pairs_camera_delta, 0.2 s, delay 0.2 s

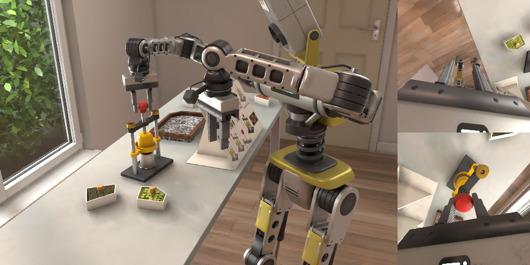R -194 -86 1491, 3 92 40, -95 16 -28, 39. L 47 19 1046, 3 92 40, -49 -34 80, 43. Base. Camera 1633, -3 -92 -40

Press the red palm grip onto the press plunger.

R: position x=+1 y=+12 z=+5 rotation rx=-0.1 ry=-0.1 rz=+0.2 grip=-10 | L: rotation rx=+0.0 ry=-0.1 rz=+0.0 | base forward=+0 left=+0 turn_left=+0.0
